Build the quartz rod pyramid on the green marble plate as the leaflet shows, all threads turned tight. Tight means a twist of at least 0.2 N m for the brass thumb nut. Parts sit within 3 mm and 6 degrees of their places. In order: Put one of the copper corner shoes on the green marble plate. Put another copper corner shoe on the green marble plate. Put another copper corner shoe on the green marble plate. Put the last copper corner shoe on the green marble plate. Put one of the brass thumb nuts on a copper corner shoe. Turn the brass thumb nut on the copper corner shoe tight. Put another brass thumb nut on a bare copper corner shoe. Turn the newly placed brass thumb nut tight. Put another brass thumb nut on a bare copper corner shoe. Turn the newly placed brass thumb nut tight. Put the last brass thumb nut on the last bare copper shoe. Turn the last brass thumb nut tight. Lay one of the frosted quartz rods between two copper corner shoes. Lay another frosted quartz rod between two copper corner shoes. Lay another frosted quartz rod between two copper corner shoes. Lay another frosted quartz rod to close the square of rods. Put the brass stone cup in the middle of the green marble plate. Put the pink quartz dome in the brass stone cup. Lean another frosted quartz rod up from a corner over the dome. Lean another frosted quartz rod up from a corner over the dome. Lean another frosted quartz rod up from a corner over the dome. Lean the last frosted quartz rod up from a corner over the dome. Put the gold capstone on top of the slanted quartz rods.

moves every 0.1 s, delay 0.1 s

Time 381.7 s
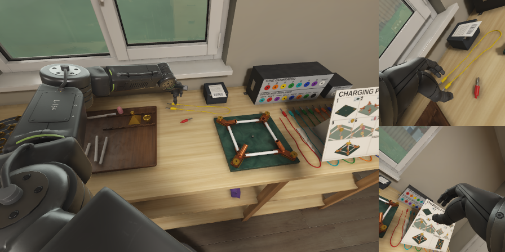C549 R624570289508577564510436576028t513519605i520559605m505560605r492534555l482533550e616557168 L485629405500600500475500403047t513490605i520431605m505430606r492466556l482467550e430564332 E532548

L423506494500508500500
L424510490500508500500
L430516487500508500500
L440523486500506500500
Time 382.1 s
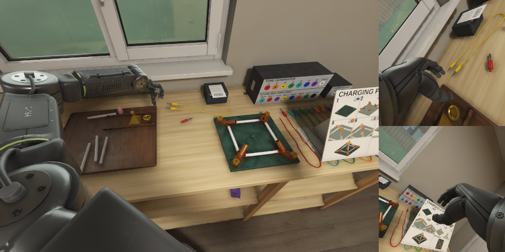C549 R624570289508577564510436576028t513519605i520559605m505560605r492534555l482533550e617557168 L459632403500600500465500406047t513490605i520431605m505430606r492466556l482467550e412563322 E532548

L454529488500504500500
L472531491
L486528495
L495522498
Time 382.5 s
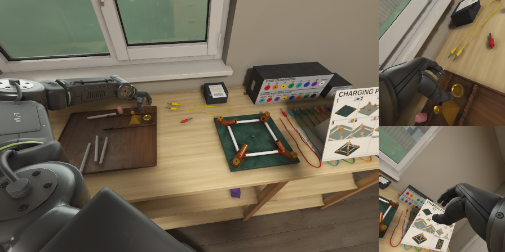C549 R624570289508577564510436576028t513519605i520559605m505560605r492534555l482533550e617557169 L448640400500600500462500407047t513490605i520431605m505430606r492466556l482467550e409564318 E532548

L498514499
L499508499
L500503499
hold
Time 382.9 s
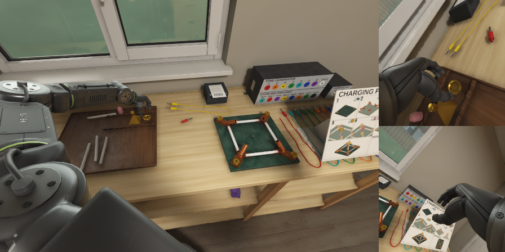C549 R624570289508577564510436576028t513519605i520559605m505560605r492534555l482533550e617557168 L447645400500600500462500407047t513490605i520431605m505430606r492466556l482467550e410566319 E532548

hold
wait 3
L501499498
hold
hold
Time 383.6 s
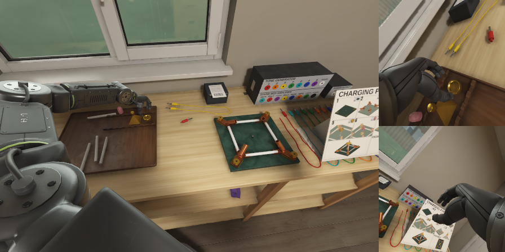C549 R624570289508577564510436576028t513519605i520559605m505560605r492534555l482533550e617557168 L447645400500600500462500407047t513490605i520431605m505430606r492466556l482467550e410566319 E532548

hold
hold
L501506498
L501514497e506502505
L501522497
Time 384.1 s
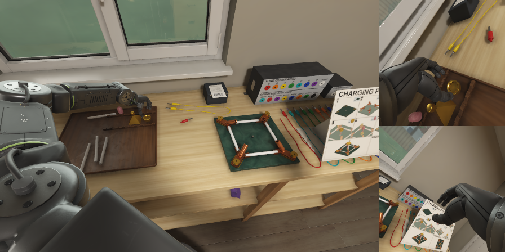C549 R624570289508577564510436576028t513519605i520559605m505560605r492534555l482533550e617557169 L447646400500600500462500407047t513490605i520431605m505430606r492466556l482467550e410566319 E532548

L500524498
L500522499
L500517499t500496499i500503500m500503499
L500511499t500493499i500505500m500506499
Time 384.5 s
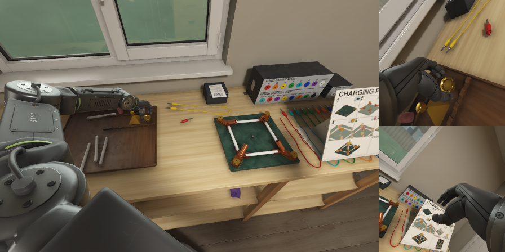C549 R624570289508577564510436576028t513519605i520559605m505560605r492534555l482533550e617557168 L447653399500600500462500407047t513490605i520431605m505431606r492466556l482467550e412568321 E532548

L500506499t500494500i500505500m500505500
Lt500495500i500505500m500505500
Li500505500m500504500
L500500499t500501500i500505500m500505500
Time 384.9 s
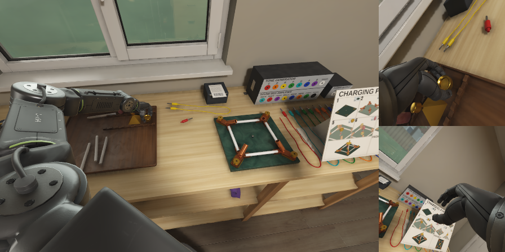C549 R624570289508577564510436576028t513519605i520559605m505560605r492534555l482533550e617557168 L448655399500600500462500407034t513484604i520437605m505437605r492466556l482467550e414569322 E532548

Lt500501500i499500500m501500500
Lt500495500i499501500m500501500r500500499
Lt501488498i499502499m500502499r500500498l501500498
Lt501487498i500505499m500505498r500500497
Lt501489498m500506498
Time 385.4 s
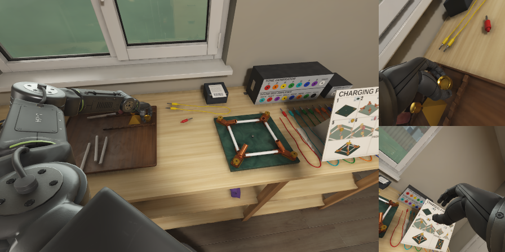C549 R624570289508577564510436576028t513519605i520559605m505560605r492534555l482533550e617557169 L448656399500600500462500407032t513483604i519439605m505438605r492466554l482467549e414569322 E532548

Lt501489498i500507499m500507498r500500498l501500498
Lr500500498
Lr500500498l500500498
Lr500500498l500500498
L499498499
L499492499r500500498l500500498
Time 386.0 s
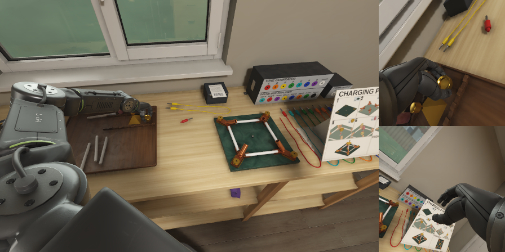C549 R624570289508577564510436576028t513519605i520559605m505560605r492534555l482533550e617557168 L448656399500600500462500407031t513483604i520440605m505438605r492467551l482467546e414569322 E532548

L502486498
L512479496500502500500
L525474493500503500500i499506499r500499498l500499499
L542473489500505500500
